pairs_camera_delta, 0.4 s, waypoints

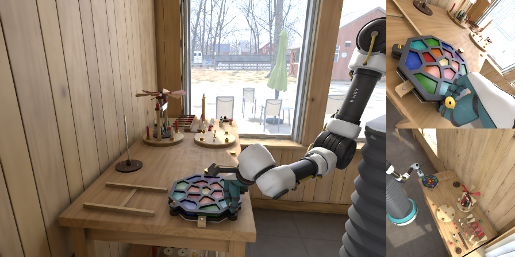R 122 236 744, 0 96 29, -17 -29 94, 19, tips 22 30 124, 23 63 124, 6 65 126, -10 43 56, -22 42 51. Base. Camera 489, 0 -96 -29

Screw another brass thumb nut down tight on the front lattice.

position x=+1 y=+1 z=+0 rotation rx=-0.2 ry=-21.4 rz=-6.6 grip=+16 thumb thumb_x=-6 thumb_y=-8 thumb_z=+0 index index_x=+0 index_y=+9 index_z=+1 middle middle_x=+0 middle_y=+8 middle_z=-1 ring ring_x=+1 ring_y=-3 ring_z=+5 little little_x=+0 little_y=-1 little_z=+4 | base forward=+0 left=+0 turn_left=+0.0
